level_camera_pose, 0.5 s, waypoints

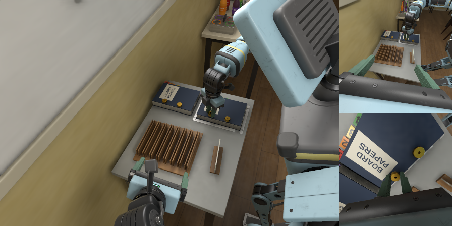R 142 846 736, 0 100 -1, 51 0 -86, 24. L -52 567 299, 14 54 83, 94 20 -29, 110. Base. Camera 900, -5 75 66, 100 6 0
R536711434500600499551500414024 L487642325514554583594520471110 B500500500

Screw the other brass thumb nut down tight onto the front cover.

R536712434499600499464499407019
